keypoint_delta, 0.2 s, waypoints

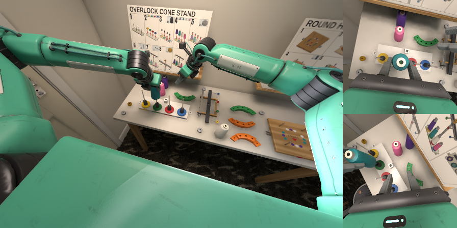R 49 398 516, -38 88 27, 59 0 81, 42. L -90 406 461, 12 89 44, 96 0 -26, 45. Base. Camera 588, 0 81 58, 100 0 0

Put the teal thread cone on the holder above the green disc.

R500500500 L500539500491500503510500498 B500500500
